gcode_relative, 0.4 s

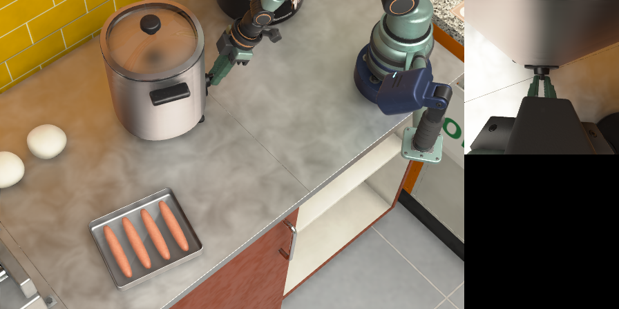R 399 128 58, 41 13 -90, 46 -89 8, 10. Camera 152 1174 1471, 10 -51 -85, -98 -21 1

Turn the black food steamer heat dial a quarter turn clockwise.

G91 G1 X0.6 Y0.8 Z-0.8 A0.5 B-0.4 C0.0 S7.5
